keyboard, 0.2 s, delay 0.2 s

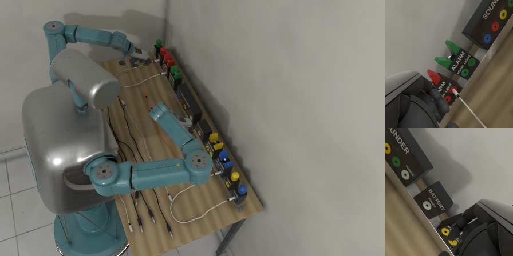R 89 1140 796, 10 98 -18, 88 0 48, 11, tips 18 28 106, 18 65 108, 7 44 74. L -140 1139 1225, -6 98 20, -95 0 -31, 11, tips 18 -29 106, 17 -66 108, 6 -44 74. Base. Camera 1295, 9 80 60, 99 -11 0

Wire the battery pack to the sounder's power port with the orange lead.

B -7 -12 -1.1
